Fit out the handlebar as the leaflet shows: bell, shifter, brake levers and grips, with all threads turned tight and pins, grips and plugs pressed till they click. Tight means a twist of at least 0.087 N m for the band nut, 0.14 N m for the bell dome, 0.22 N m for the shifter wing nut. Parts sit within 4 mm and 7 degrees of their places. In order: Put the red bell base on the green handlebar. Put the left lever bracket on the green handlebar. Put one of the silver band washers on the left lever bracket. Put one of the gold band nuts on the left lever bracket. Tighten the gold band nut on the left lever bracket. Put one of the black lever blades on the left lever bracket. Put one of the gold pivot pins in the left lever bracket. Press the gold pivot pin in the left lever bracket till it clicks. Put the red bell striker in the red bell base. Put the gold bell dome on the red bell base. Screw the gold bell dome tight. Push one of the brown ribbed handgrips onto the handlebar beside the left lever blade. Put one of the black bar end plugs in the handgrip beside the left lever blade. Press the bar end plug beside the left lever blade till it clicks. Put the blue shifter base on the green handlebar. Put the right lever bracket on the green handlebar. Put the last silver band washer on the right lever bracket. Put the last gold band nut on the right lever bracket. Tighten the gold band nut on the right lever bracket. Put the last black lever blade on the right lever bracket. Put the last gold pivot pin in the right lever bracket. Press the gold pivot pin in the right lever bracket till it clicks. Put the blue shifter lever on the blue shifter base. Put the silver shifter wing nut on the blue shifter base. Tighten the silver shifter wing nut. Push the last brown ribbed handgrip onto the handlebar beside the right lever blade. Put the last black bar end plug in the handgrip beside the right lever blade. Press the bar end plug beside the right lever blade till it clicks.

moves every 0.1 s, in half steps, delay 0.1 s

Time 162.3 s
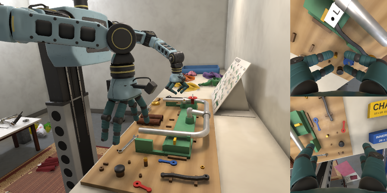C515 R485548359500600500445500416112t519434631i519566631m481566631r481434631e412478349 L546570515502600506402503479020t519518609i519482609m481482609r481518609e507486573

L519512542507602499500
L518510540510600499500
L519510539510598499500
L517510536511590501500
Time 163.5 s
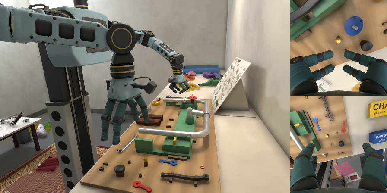C515 R485548359500600500445500416112t519434631i519566631m481566631r481434631e412478349 L552573527510599509434500575020t519518609i519482609m481482609r481518609e504485577

hold
hold
L500502503
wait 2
L497510500
L494520497
L492534494
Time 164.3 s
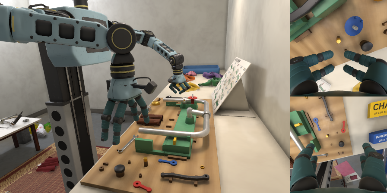C515 R485548359500600500445500416112t519434631i519566631m481566631r481434631e412478349 L552573527510599509434500575020t519518609i519482609m481482609r481518609e504485577

L489544494
L490546495
L493542495
L496532498
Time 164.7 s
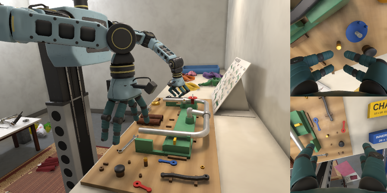C515 R485548359500600500445500416112t519434631i519566631m481566631r481434631e412478349 L551579526510599510434499575020t519518609i519482609m481482609r481518609e505487575

L497524500
hold
hold
L500504503
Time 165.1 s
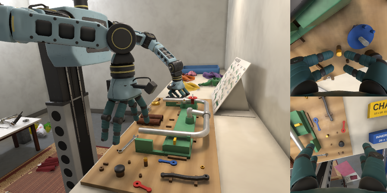C515 R485548359500600500445500416112t519434631i519566631m481566631r481434631e412478349 L551583525510599509434500575020t519518609i519482609m481482609r481518609e506489574

hold
hold
Lt500495500i500505500m500505500r500495500
hold
Lt500495500i500505500m500505500
